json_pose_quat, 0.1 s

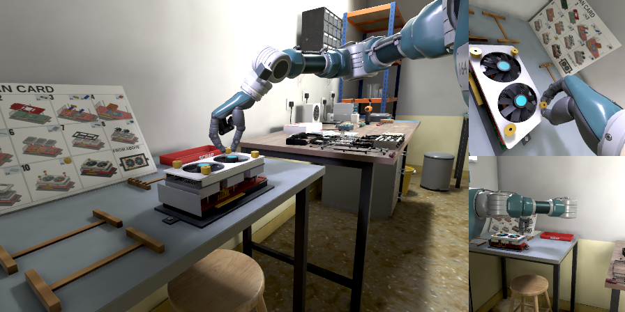R 518 -120 98, 1 0 -100, 92 39 1, 8, tips 12 35 124, 23 58 125, 10 58 125, -10 43 56, -22 41 51. Base. Camera 206 418 213, 47 -86 -22, -88 -48 -3
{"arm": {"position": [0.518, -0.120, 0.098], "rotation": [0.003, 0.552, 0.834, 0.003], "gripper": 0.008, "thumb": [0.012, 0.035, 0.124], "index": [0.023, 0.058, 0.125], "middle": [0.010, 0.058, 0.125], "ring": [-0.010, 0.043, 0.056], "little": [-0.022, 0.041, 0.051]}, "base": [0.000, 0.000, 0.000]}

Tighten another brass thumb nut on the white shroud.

{"arm": {"position": [0.517, -0.118, 0.099], "rotation": [-0.002, 0.639, 0.769, 0.002], "gripper": 0.000, "thumb": [0.028, 0.064, 0.111], "index": [0.021, 0.048, 0.121], "middle": [0.005, 0.039, 0.115], "ring": [-0.011, 0.044, 0.055], "little": [-0.021, 0.041, 0.051]}}
